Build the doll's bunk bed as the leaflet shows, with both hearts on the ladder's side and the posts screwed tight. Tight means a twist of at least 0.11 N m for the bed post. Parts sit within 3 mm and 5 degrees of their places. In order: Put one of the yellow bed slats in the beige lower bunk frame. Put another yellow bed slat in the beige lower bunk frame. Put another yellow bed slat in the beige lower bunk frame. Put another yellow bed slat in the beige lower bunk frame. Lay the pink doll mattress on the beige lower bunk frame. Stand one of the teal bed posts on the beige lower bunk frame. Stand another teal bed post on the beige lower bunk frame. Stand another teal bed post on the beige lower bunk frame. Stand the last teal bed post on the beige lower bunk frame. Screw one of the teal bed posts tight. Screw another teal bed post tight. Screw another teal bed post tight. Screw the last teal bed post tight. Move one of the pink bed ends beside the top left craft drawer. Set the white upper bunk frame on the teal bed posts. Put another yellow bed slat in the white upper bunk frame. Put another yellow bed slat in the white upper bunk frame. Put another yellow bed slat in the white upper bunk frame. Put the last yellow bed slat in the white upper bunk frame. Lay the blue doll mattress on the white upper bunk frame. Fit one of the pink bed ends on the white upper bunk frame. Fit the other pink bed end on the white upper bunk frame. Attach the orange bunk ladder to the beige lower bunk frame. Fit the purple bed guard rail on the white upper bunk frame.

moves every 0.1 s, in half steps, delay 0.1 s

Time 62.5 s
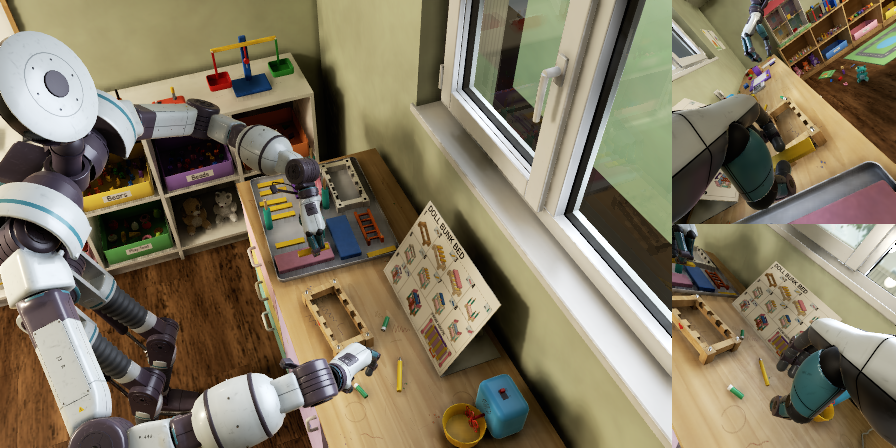C546 R494842450511599513567483572040t522527653i534588654m509588654e366802393 L465864576506598481469520593006t524462633i527425636m508444578e371811682

L541524389497492497500
L543524389497492497500
L541526387497492497500
L543524389
L541526389500494498500
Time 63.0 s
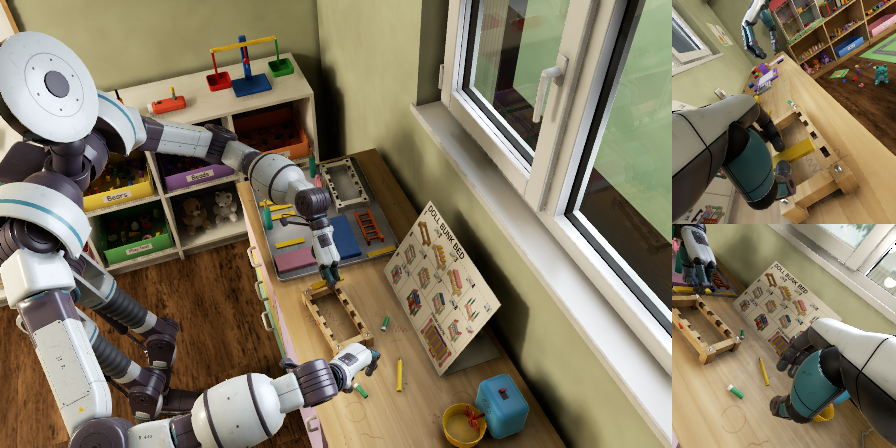C546 R494842450511599513567483572040t522527653i534588654m509588654e366802393 L476870548507598480463522590006t524462633i527425636m508444578e385823661

L541524389500492498500
L538526394497492497500
L533526408497492497500
L528522429
L517518453500496498500
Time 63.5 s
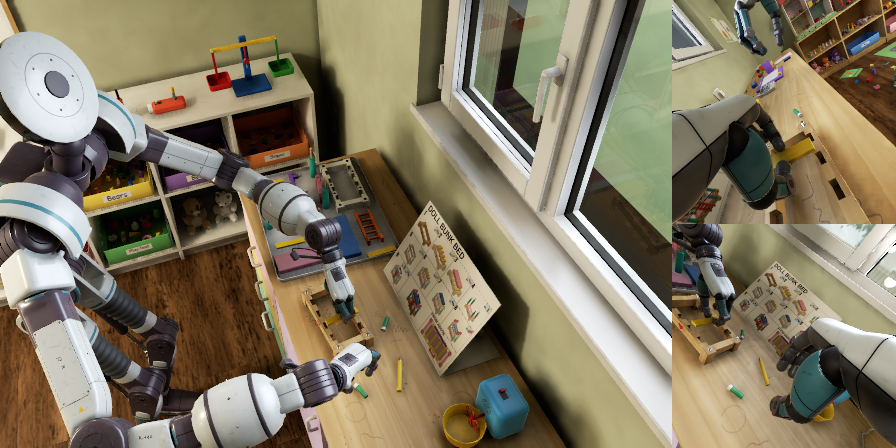C546 R494842449511599513567483572040t522527653i534588654m509588654e366802393 L486876522509597479458523588007t524462633i527425636m508444578e395831638

L509514477
L502508493
hold
hold
hold
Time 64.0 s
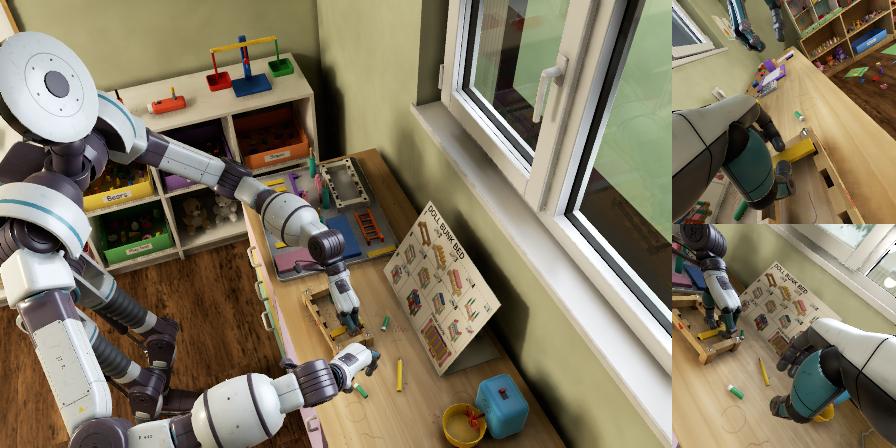C546 R494842450511599513567483572040t522527653i534588654m509588654e366802393 L489879515510597479457524587007t524462633i527425636m508444578e397832631

L500506500499500502500
L502512500495500503500
L502518500490500502500
L500520502485500499500
L499520504485500496500
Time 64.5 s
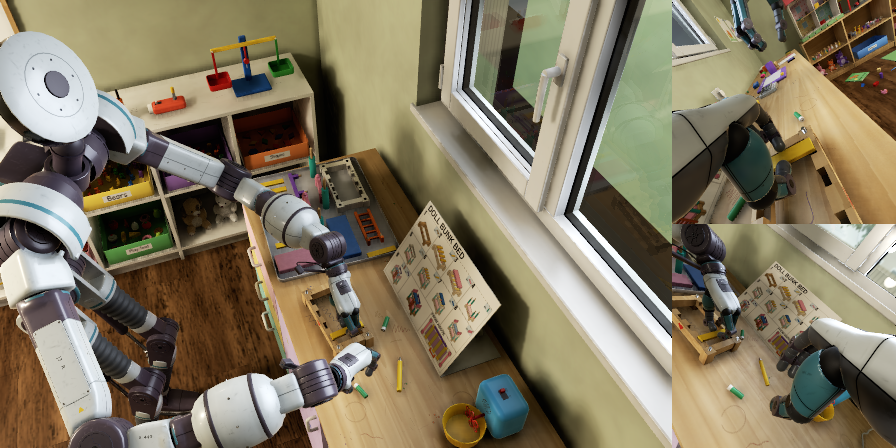C546 R494842450511599513567483572040t522527653i534588654m509588654e366802393 L489881515509596474457527586007t524462633i527425636m508444578e397833631

L499518504484500494500e478512510
R500500500 L499514502488500493500
L500510502490500494500
hold
hold
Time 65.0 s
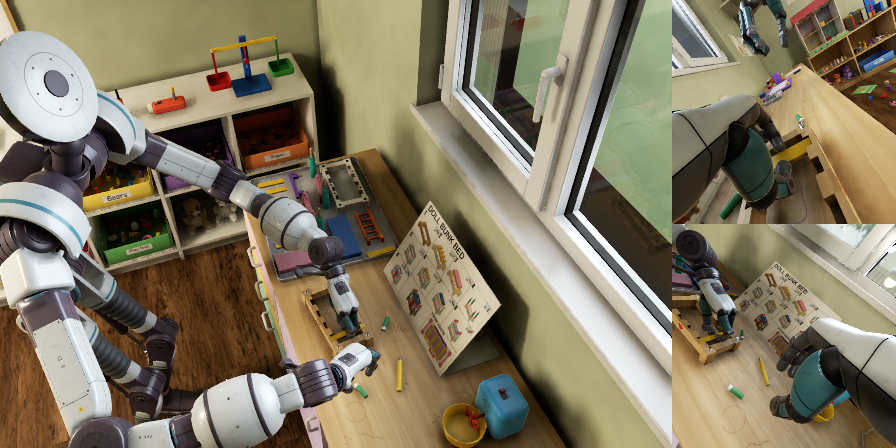C546 R494842450511599513567483572040t522527653i534588654m509588654e366802393 L489884515513592464458538583006t524462633i527425636m508444578e392836633

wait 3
L500502498
hold
hold
Lt501495498i501505497
Lt500498499i500502499
Lt500501500i500499500
hold
Lt500502500i500499500
